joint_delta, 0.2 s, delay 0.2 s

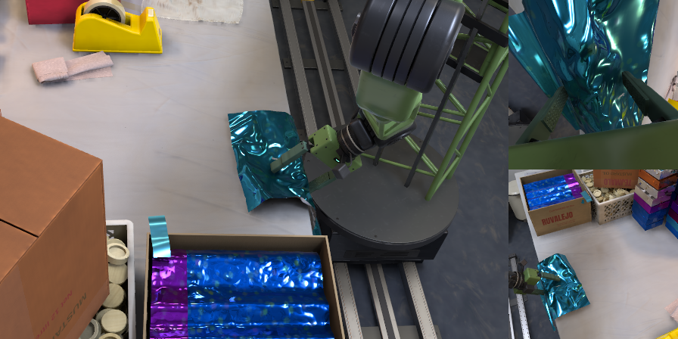R joints -17 89 132 38 -70 128, 581 12 727, 48 -46 -75, 54 -52 66, 97. Torso joints 937. Base. Camera 1454 487 1821, -56 -37 -74, -65 75 13

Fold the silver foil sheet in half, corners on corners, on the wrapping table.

R495500502508494502490 B500500500
